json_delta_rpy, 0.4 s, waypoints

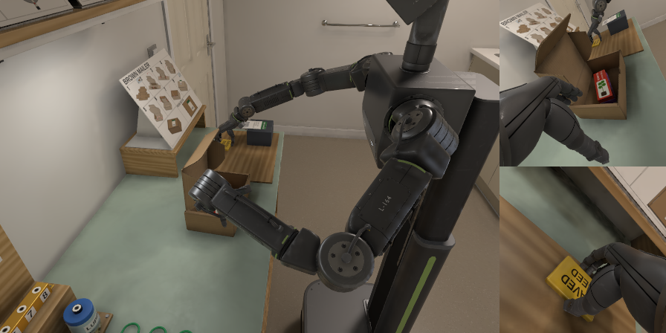R 625 -406 873, 0 0 -100, 100 -3 0, 50, tips 13 9 105, 18 72 106, 3 71 105, -11 69 102, -23 69 92. L 519 196 1021, -11 -16 -98, -50 86 -9, 81, tips 13 10 103, 18 -89 104, 3 -89 106, -11 -90 102, -24 -88 86. Base. Camera 346 826 1599, 11 -82 -56, -99 -13 -1

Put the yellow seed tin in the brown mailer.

{"right": {"position": {"x": -0.8, "y": 1.1, "z": 50.1}, "grip": 0.44, "thumb": {"thumb_x": -0.1, "thumb_y": 18.6, "thumb_z": -3.1}, "index": {"index_x": 0.0, "index_y": -10.2, "index_z": -1.0}, "middle": {"middle_x": 0.0, "middle_y": -7.1, "middle_z": -1.0}, "ring": {"ring_x": 0.1, "ring_y": -3.0, "ring_z": -0.1}, "little": {"little_x": 0.0, "little_y": -1.4, "little_z": 0.1}}, "left": {"position": {"x": 0.2, "y": -0.2, "z": 0.0}, "thumb": {"thumb_x": 0.0, "thumb_y": -0.2, "thumb_z": 0.1}, "index": {"index_x": -0.1, "index_y": 0.2, "index_z": 0.2}, "middle": {"middle_x": 0.0, "middle_y": -0.2, "middle_z": 0.0}, "ring": {"ring_x": 0.1, "ring_y": 0.0, "ring_z": -0.1}, "little": {"little_x": 0.0, "little_y": -0.1, "little_z": 0.7}}, "base": {"forward": 0.0, "left": 0.1, "turn_left": 0.0}}
